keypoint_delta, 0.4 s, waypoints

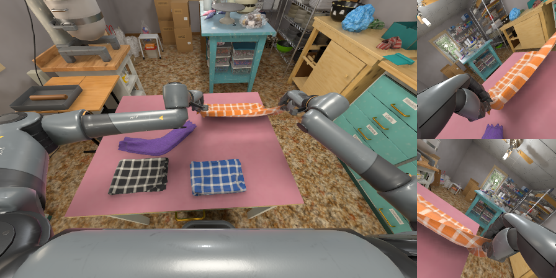R 342 440 493, -7 94 33, -2 -33 94, 0, tips 16 47 120, 24 56 124, 6 56 124, -13 50 121. L -43 439 476, 8 99 15, -23 17 -96, 0, tips 16 -50 120, 24 -58 125, 6 -51 123, -13 -50 121. Base. Head 0 54. Camera 696, 0 81 58, 100 0 0

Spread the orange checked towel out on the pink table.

R501529457499497513499495512t505523487i498481491m500491496r500500500 L501526465498500495498501495t504479488i498520490m500506497r500500500 B500500500 E500499
